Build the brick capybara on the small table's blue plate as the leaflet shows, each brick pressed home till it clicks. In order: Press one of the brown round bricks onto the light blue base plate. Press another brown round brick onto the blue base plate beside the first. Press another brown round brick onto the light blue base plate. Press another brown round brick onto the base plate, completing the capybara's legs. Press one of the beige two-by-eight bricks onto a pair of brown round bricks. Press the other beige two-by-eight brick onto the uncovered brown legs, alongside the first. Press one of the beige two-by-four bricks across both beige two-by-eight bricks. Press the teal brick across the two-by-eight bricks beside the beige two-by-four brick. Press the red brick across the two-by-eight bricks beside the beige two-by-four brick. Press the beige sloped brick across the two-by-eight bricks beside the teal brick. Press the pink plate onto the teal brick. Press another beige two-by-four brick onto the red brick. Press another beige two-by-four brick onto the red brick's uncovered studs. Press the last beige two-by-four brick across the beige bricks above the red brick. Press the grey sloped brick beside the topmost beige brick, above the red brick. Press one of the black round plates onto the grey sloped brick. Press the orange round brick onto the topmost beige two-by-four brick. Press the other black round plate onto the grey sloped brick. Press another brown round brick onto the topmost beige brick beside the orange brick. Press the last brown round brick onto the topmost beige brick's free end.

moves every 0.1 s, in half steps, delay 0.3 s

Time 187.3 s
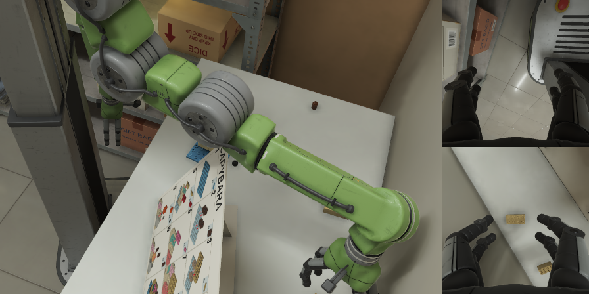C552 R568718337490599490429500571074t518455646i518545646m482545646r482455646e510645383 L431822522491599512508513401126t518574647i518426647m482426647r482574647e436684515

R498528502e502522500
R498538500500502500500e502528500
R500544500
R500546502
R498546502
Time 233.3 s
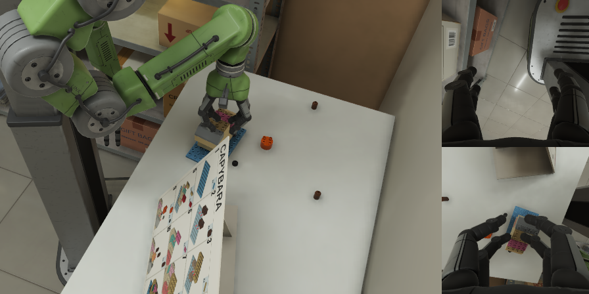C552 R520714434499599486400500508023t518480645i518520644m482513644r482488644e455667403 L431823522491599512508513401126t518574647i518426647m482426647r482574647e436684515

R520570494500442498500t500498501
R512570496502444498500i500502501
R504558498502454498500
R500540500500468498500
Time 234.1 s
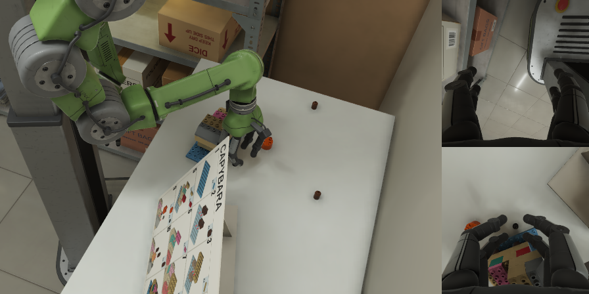C552 R531737431509599488422499437026t518479647i518521647m482521647r482479647e456675405 L431823522491599512508513401126t518574647i518426647m482426647r482574647e436684515

R498514500
R498528500
R500536500
R500540500
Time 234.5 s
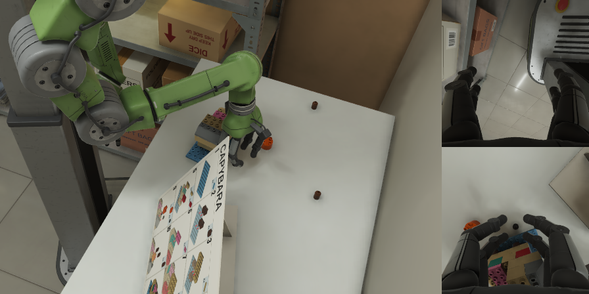C552 R531737431509599489423500436026t518479647i518521647m482521647r482479647e456675405 L431823522491599512508513401126t518574647i518426647m482426647r482574647e436684515

R500536500502500500500
R500528500
R500516500
hold
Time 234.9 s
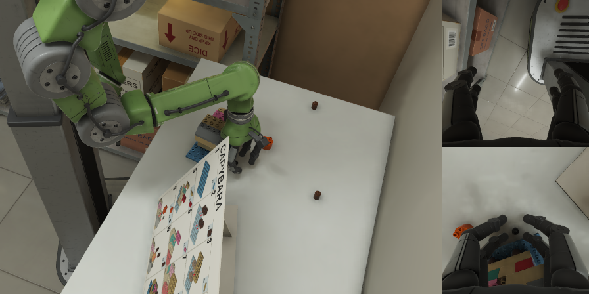C552 R530746431509599489423500436026t518479647i518521647m482521647r482479647e456676405 L431823522491599512508513401126t518574647i518426647m482426647r482574647e436684515

hold
hold
Rm500488497r500512497
Rm500485495r500515495
Rm500485494r500515494
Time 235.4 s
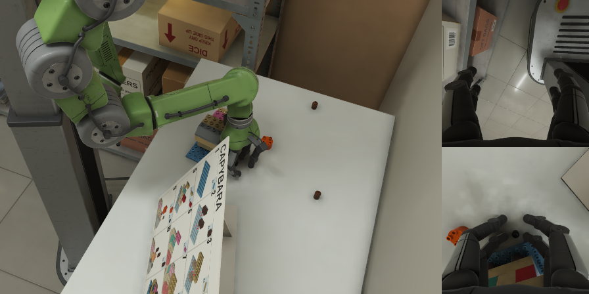C552 R530749431509599490423500436026t518479647i518521647m482521647r482479647e456677405 L431823522491599512508513401126t518574647i518426647m482426647r482574647e436684515

Rm500485493r500515493
Rm500486493r500514493
Rm500486492r500514492
hold
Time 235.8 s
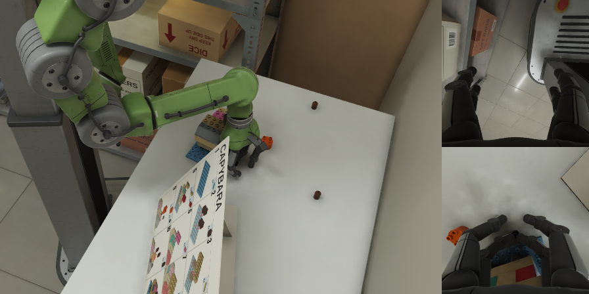C552 R530749431509599490423500436026t518479647i518521647m482510643r482490643e456677405 L431823522491599512508513401126t518574647i518426647m482426647r482574647e436684515

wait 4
R500502500
hold
hold
R500486500
R500466500
R500442500500504500500
R500422500500508500500
R500410500498512500500
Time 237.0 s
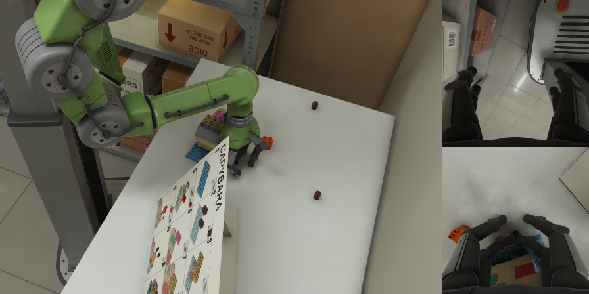C552 R530748431509599490423500437026t518479647i518521647m482508642r482492642e456677405 L431823522491599512508513401126t518574647i518426647m482426647r482574647e436684515

R500404500498514500500
R498402502500516502500
R496402502500516502500
R496402502500516500500
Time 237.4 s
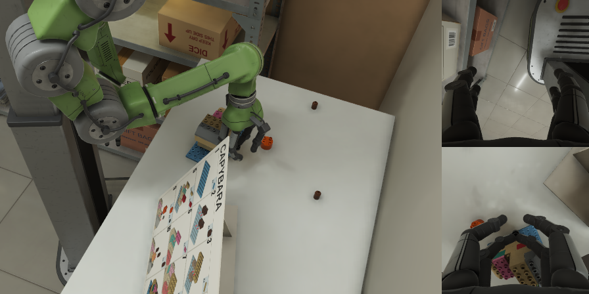C552 R530729432509599489419501442026t518479647i518521647m482508642r482492642e456674405 L431823522491599512508513401126t518574647i518426647m482426647r482574647e436684515

R492406504500516500500
R478424506500516502500
R464450510498516502500
R458508512498516502500
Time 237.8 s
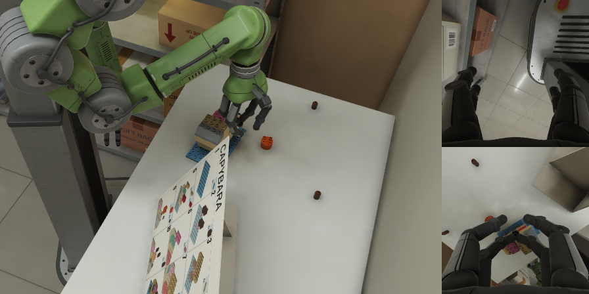C552 R529707432508599489412501452026t518479647i518521647m482508642r482492642e458667406 L431823522491599512508513401126t518574647i518426647m482426647r482574647e436684515

R460562510500516502500
R472582508500514500500
R482580506500512500500e484536486
R490562502502510500500 Le506500498
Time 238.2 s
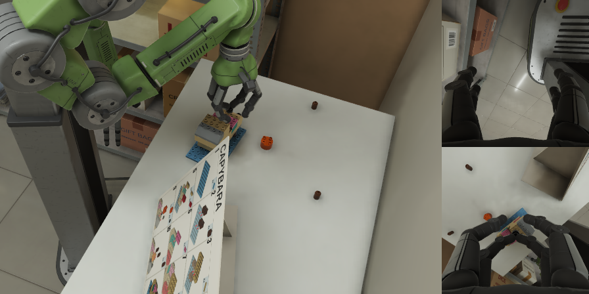C552 R521703434506599487407501463026t518479647i518521647m482508642r482492642e456662404 L431823522491599512508513401126t518574647i518426647m482426647r482574647e436684515

R496540500502506500500
R500518500500504500500
hold
R500500500
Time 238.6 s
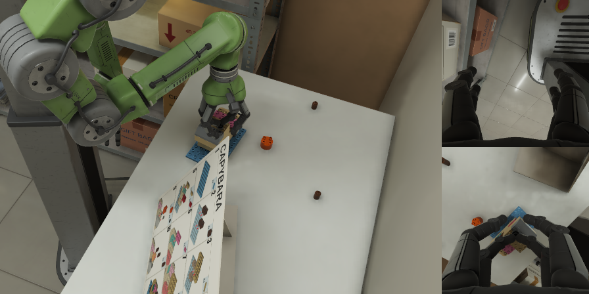C552 R518718435505599487404501471026t518479647i518521647m482508642r482492642e452670401 L431823522491599512508513401126t518574647i518426647m482426647r482574647e436684515

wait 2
R502506500
R502510500500500502500
R500510500
R500508500
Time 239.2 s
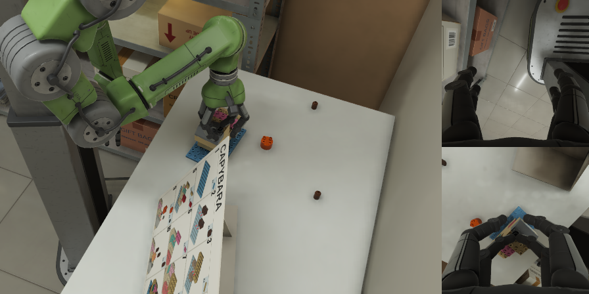C552 R517720435505599487404501472026t518479647i518521647m482508642r482492642e452671400 L431823522491599512508513401126t518574647i518426647m482426647r482574647e436684515

R500508500
R500510498
R498512496
R498516496
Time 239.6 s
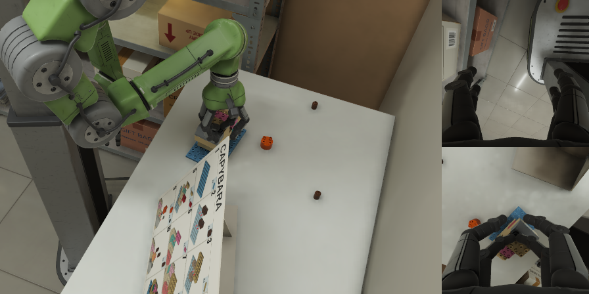C552 R518722435504599486404500472026t518479647i518521647m482508642r482492642e453672401 L431823522491599512508513401126t518574647i518426647m482426647r482574647e436684515

hold
R498512496
hold
hold
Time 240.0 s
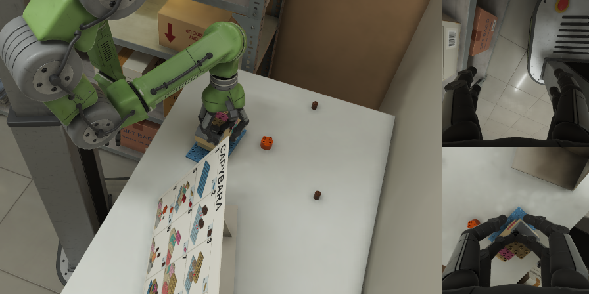C552 R518723435504599487404500472026t518479647i518521647m482508641r482492641e452672401 L431823522491599512508513401126t518574647i518426647m482426647r482574647e436684515

R500506498m500493497r500507497
R500500500m500499500r500501500
R500498500t500499500i500501500m500501500r500499500
R500498500t500498500i500502500m500502500r500498500
R500496500t500497500i500503500m500503500r500497500
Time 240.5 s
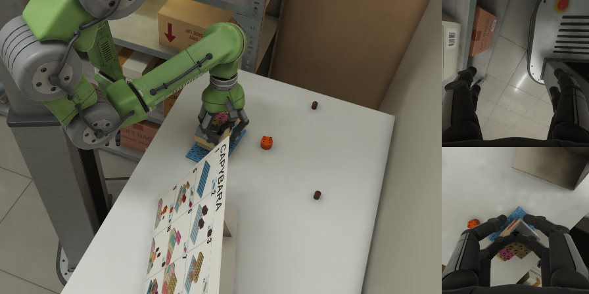C552 R518723435504599487404500472026t518479647i518521647m482508641r482492641e452672401 L431823522491599512508513401126t518574647i518426647m482426647r482574647e437684515

R500492500t500493500i500507500m500512503r500488503
R502480500m500516504r500484504
R504468502m500516504r500485504
R522464508500508500500m500511503r500489503
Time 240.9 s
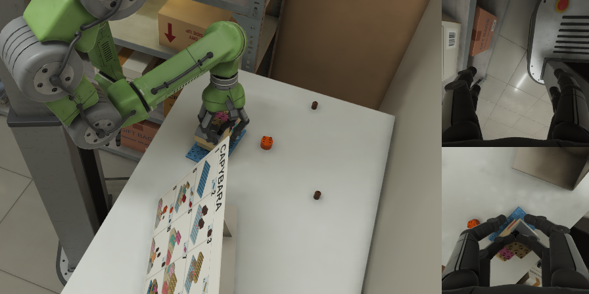C552 R517723435504599487404500472030t518477647i518523647m482509641r482491641e452672401 L431823522491599512508513401126t518574647i518426647m482426647r482574647e436684515

R544472516500516500500
R566500523500524500500m500503501
R580530529500530500500
R582546531500532500500r500499500
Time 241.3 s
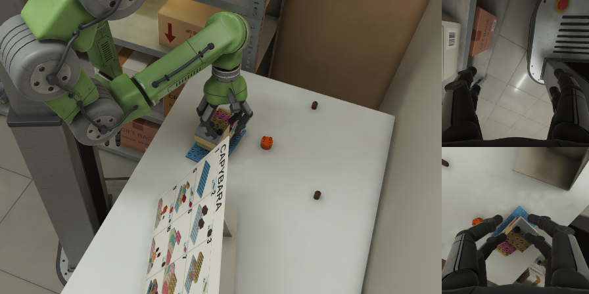C552 R519717436504599487403500475041t518471647i518529647m482526645r482475645e455670402 L431823522491599512508513401126t518574647i518426647m482426647r482574647e436684515

R578552529500530500500
R570554525500528498500
R558552521500526496500
R536544512502520496500
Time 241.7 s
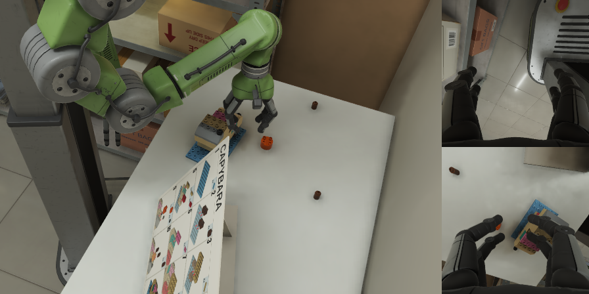C552 R535721442500599486400499495042t518471647i518529647m482528646r482472646e470673412 L431823522491599512508513401126t518574647i518426647m482426647r482574647e436684515

R516534506502514498500
R504518502
hold
hold
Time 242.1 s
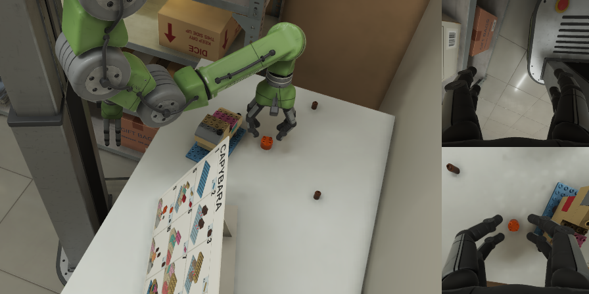C552 R548732446498599486401500514042t518471647i518529647m482529646r482471646e482676418 L431823522491599512507513401126t518574647i518426647m482426647r482574647e436684515

hold
hold
hold
R500514498
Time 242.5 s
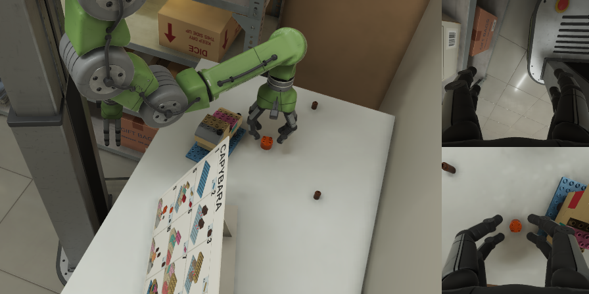C552 R548735447498599486401500517042t518471647i518529647m482529646r482471646e482677419 L431823522491599512507513401126t518574647i518426647m482426647r482574647e436684515

R500528498
R500536498
R498540500
R498536500
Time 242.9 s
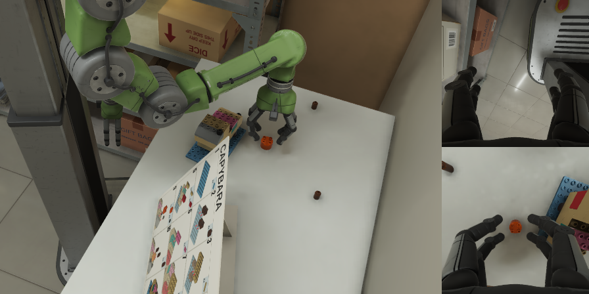C552 R548737447498599486401500517042t518471647i518529647m482529646r482471646e482677419 L431823522491599512508513401126t518574647i518426647m482426647r482574647e436684515

R500526500
R500514498
hold
hold
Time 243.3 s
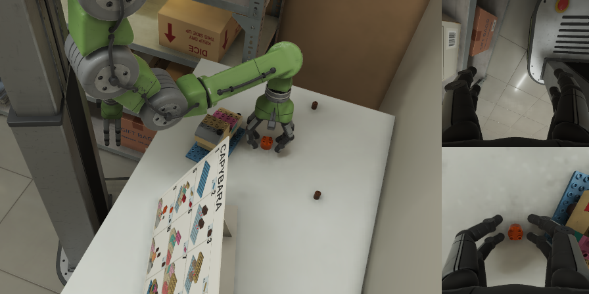C552 R548745447497599486401500517042t518471647i518529647m482529646r482471646e482679419 L431823522491599512507513401126t518574647i518426647m482426647r482574647e436684515

hold
hold
hold
R498498500
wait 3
Rm500493502r500507502
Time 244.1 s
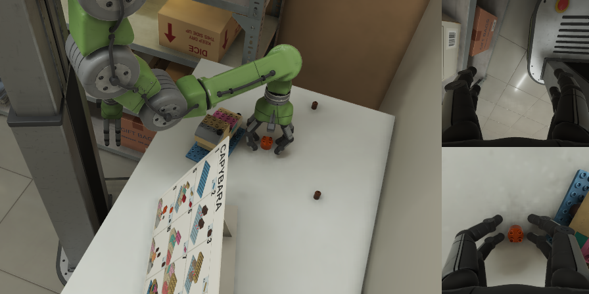C552 R548746447498599486401500517042t518471647i518529647m482529646r482471646e482679419 L431823522491599512507513401126t518574647i518426647m482426647r482574647e436684515

Rm500484496r500516496
hold
Rm500485495r500515495
Rm500485494r500515494
R500500498500502500500m500485494r500515494
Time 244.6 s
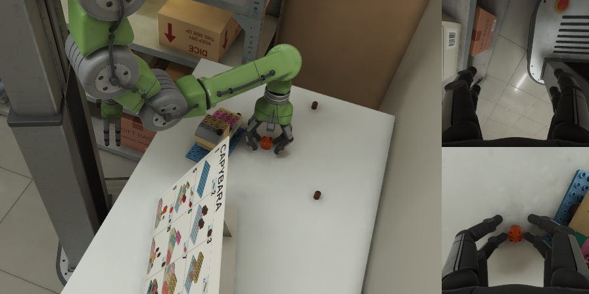C552 R548746447498599486401500517042t518471647i518529647m482520646r482479646e482679419 L431823522491599512508513401126t518574647i518426647m482426647r482574647e436684515

hold
R500500500500500500500
hold
hold
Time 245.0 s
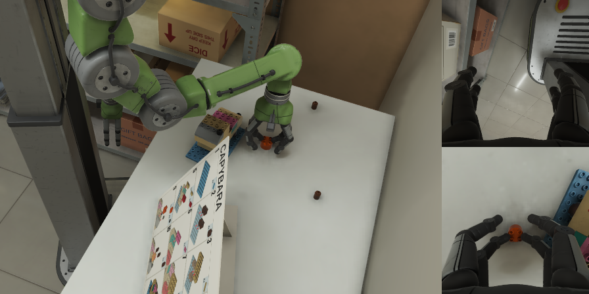C552 R548745447498599486402500518042t518471647i518529647m482517645r482482644e482679419 L431823522491599512508513401126t518574647i518426647m482426647r482574647e436684515

hold
R500486498
R498468498
R488448498500504500500
R474434498500510500500
R456428496500514500500
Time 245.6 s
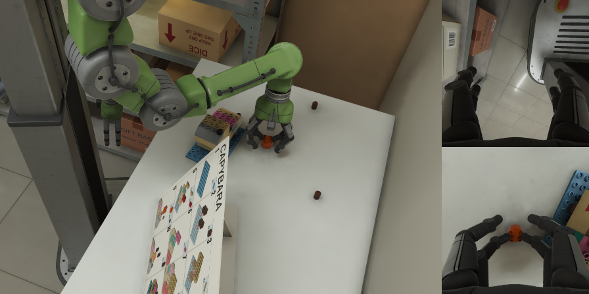C552 R548743447498599486402500518042t518471647i518529647m482517645r482482644e482679419 L431823522491599512508513401126t518574647i518426647m482426647r482574647e436684515

R440432493500518500500
R430436493500518502500
R426442493498518502500
R424446493498520502500e452460471
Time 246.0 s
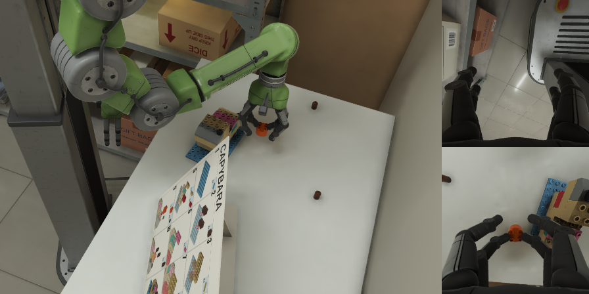C552 R541729446497599487403501526042t518471647i518529647m482517645r482482644e478677417 L431823522491599512507512401126t518574647i518426647m482426647r482574647e436684515

R422450493500520502500e450448465 Le500500500
R424458491500518502500e452452463
R430468491500516502500
R452490495500512502500
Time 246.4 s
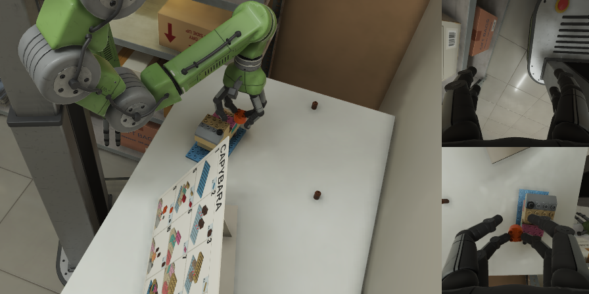C552 R527718445496599487407501537042t518471647i518529647m482517645r482482644e467672411 L431823522491599512507512401126t518574647i518426647m482426647r482574647e437684515

R474512498498508502500
hold
R500504500500502502500
R500502500
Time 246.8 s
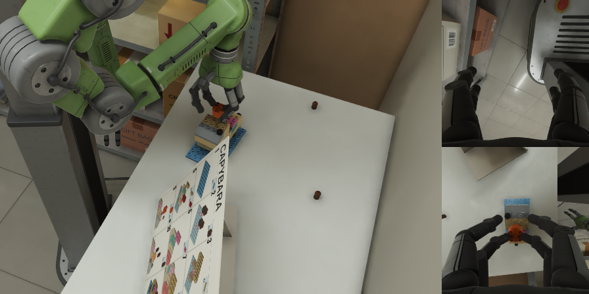C552 R513711444495599488412501548042t518471647i518529647m482517645r482482644e458665404 L431823522491599512508513401126t518574647i518426647m482426647r482574647e437684515

hold
hold
R500506498500498502500
R500514498498496502500
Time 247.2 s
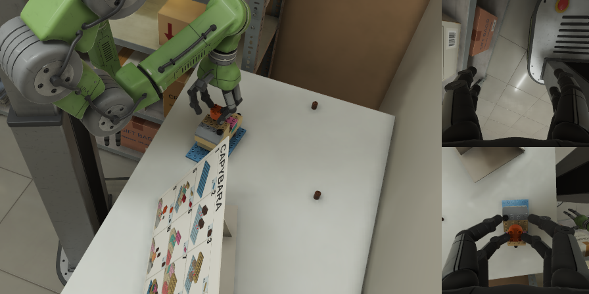C552 R512713444493599488413500550042t518471647i518529647m482517645r482482644e458666403 L431823522491599512508513401126t518574647i518426647m482426647r482574647e437684515

R500518500
R500518500500500500500
R500516500
R500512500
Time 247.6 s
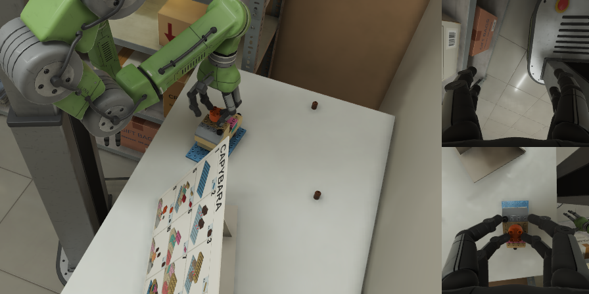C552 R512715443493599487412500548042t518471647i518529647m482517645r482482644e458667403 L431823522491599512508513401126t518574647i518426647m482426647r482574647e437684515

R500510500
R500508500
R500508498
R500508498
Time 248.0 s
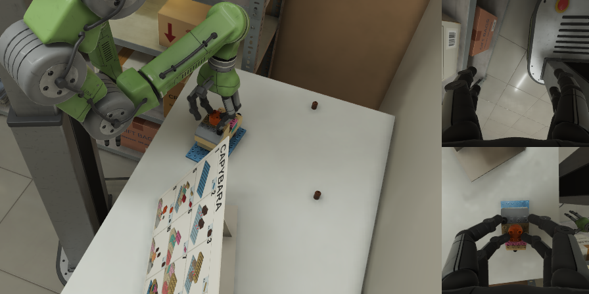C552 R512718444493599487413500548042t518471647i518529647m482517645r482482644e458669403 L431823522491599512508513401126t518574647i518426647m482426647r482574647e437684515

R498512498
R498518496
R498520494
R496520494
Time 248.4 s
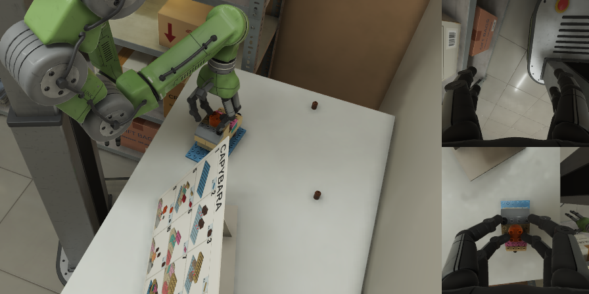C552 R512719444493599487413500548042t518471647i518529647m482517645r482482644e458670403 L431823522491599512508513401126t518574647i518426647m482426647r482574647e437684515

R496522494
hold
hold
R500508496m500489497r500512497
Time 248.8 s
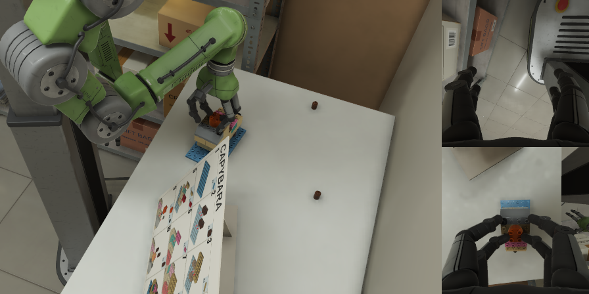C552 R512720444494599488413500548042t518471647i518529647m482517643r482481643e457670403 L431823522492599512508512401126t518574647i518426647m482426647r482574647e437684515

R500498500m500496499r500504499
R500496500m500501500r500499500
Rt500498500i500502500r500498500
R500496500t500497500i500503500m500502500r500497500
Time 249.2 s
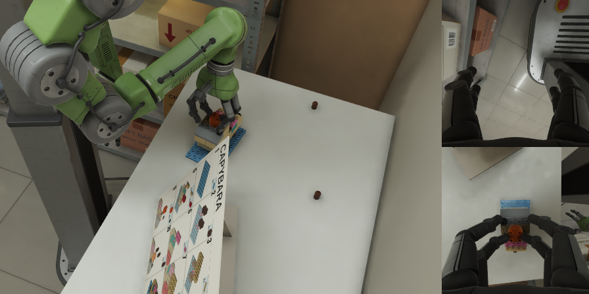C552 R512720444494599488412500548042t518471647i518529647m482517644r482482644e457670403 L431823522491599512508513401126t518574647i518426647m482426647r482574647e437684515

R500492500t500496500i500504500m500505501r500494501
R500478500t500499500i500502500m500510502r500491502
R502464500500498500500m500510502r500491502
R506462508500482500500m500509502r500493502
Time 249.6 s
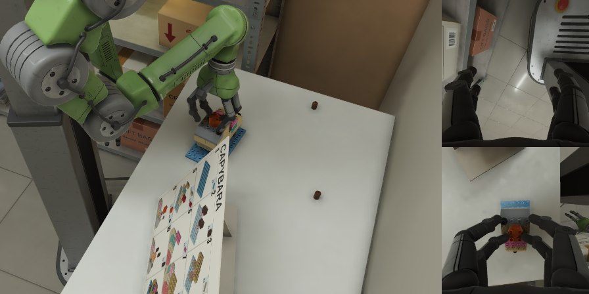C552 R512719444493599487412500548046t518469647i518531647m482519644r482480644e458670403 L431823522491599512508513401126t518574647i518426647m482426647r482574647e437684515

R510470516500464500500
R516486524500452500500r500497501
R518502528500444500500
R518510530500442500500m500501500
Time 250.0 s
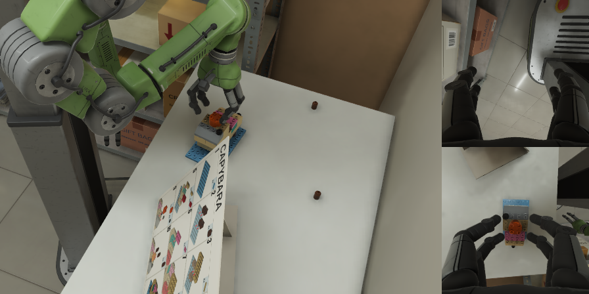C552 R513712445494599487408500540047t518468647i518532647m482529646r482471646e459666404 L431823522491599512508513401126t518574647i518426647m482426647r482574647e437684515

R520514528500442500500
R518516528502442500500
R516518526502442500500
R518518526500442500500
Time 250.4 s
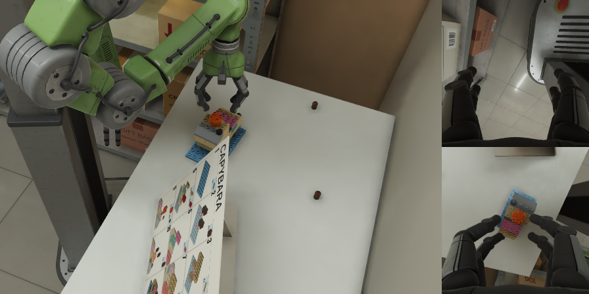C552 R516713451500599485400500499047t518468647i518532647m482531646r482469647e463665406 L431823522491599512507513401126t518574647i518426647m482426647r482574647e437684515

R518518526500442500500
R516518526502442500500
R516518526502442498500
R516520524502442498500
